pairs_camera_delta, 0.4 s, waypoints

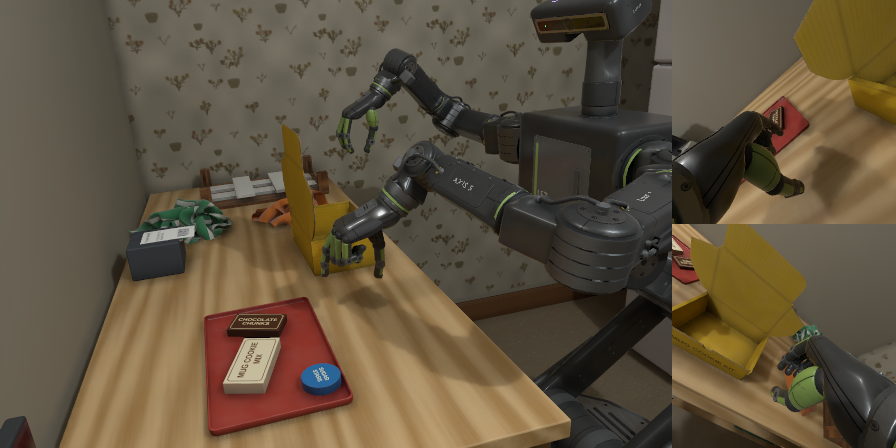R 56 -189 1285, -1 95 30, -97 7 -24, 26, tips 15 26 124, 21 68 126, 4 67 125, -12 68 122, -27 70 109. L 27 81 903, -6 93 37, 99 3 10, 53, tips 15 -1 125, 15 -93 126, 6 -43 74, -10 -40 66, -21 -39 59. Base. Camera 456, -8 -94 -33

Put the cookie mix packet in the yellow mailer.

R: position x=-1 y=+0 z=+0 grip=-1 index index_x=+0 index_y=+0 index_z=-1 middle middle_x=+0 middle_y=+0 middle_z=+0 ring ring_x=+0 ring_y=-1 ring_z=+0 little little_x=+0 little_y=+0 little_z=+0 | L: position x=-101 y=+52 z=-97 rotation rx=-6.4 ry=+8.6 rz=-2.1 grip=+1 thumb thumb_x=+1 thumb_y=+0 thumb_z=+0 index index_x=+0 index_y=-1 index_z=+0 middle middle_x=+0 middle_y=+0 middle_z=+1 ring ring_x=+0 ring_y=+0 ring_z=+0 little little_x=+1 little_y=+0 little_z=+0 | base forward=+0 left=+0 turn_left=+0.0
